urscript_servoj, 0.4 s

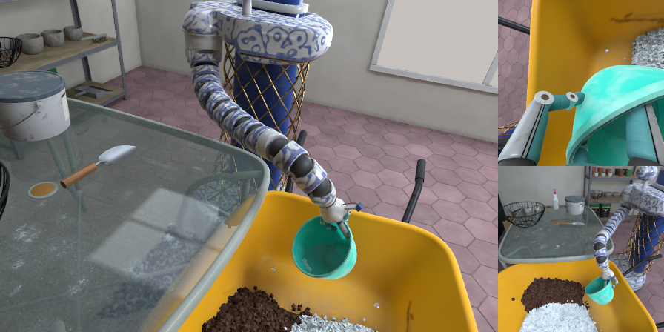R joints -46 28 -8 4 31 -30 84, 410 649 641, -40 41 -82, 84 -20 -51, 29, tips 0 -1 137, 28 19 145, -28 18 145. Torso joints 207. Camera 1351 781 1474, -72 -40 -57, -53 85 7
servoj([-0.7984, 0.4937, -0.1474, 0.0727, 0.5441, -0.5221, 1.4677])
rq_move(203)
set_thumb([0.000, -0.001, 0.137])
set_index([0.028, 0.019, 0.145])
set_middle([-0.028, 0.018, 0.145])
set_torso([0.207])

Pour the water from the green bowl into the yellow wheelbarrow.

servoj([-0.7733, 0.4899, -0.1217, 0.0731, 0.6780, -0.5000, 1.4766])
rq_move(186)
set_thumb([0.000, 0.012, 0.126])
set_index([0.033, 0.010, 0.145])
set_middle([-0.033, 0.011, 0.145])
